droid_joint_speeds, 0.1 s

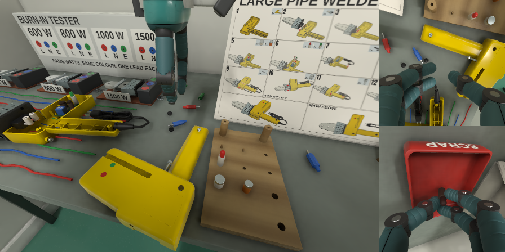R joints 70 77 -95 58 -29 46 47, 544 -498 39, 38 38 -84, -21 92 32, 0, tips 0 -9 146, 12 11 147, -12 1 144. L joints 86 50 -73 109 -92 87 -95, 412 102 132, -1 0 -100, -99 -15 1, 17, tips 0 18 145, 12 -16 146, -12 -16 146. Torso joints 482. Base. Head 14 40. Camera 191 20 246, 75 18 -64, 23 -97 0

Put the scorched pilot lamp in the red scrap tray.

[-0.03, -0.03, 0.01, -0.04, 0.02, 0.00, -0.03, 1.00, 0.000, 0.000, 0.000, 0.000, 0.000, 0.000, 0.000, 0.000, 0.000, 0.00, 0.00, 0.00, -0.01, 0.00, 0.00, 0.00, 0.86, 0.000, 0.000, 0.000, 0.000, 0.000, 0.000, 0.000, 0.000, 0.000, 0.000, 0.000, 0.000, 0.00, 0.00, 0.00]
